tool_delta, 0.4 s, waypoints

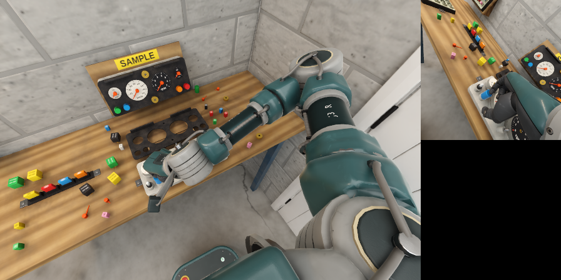R -147 525 223, -4 100 2, -86 -5 50, 20, tips 15 22 124, 15 71 125, 6 44 75, -10 40 66, -21 39 60. Base. Camera 600, 0 82 57, 100 0 0

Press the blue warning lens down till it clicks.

R498499495505500501499t500500500i500499501m500499500r500500500l500501500 B500500500
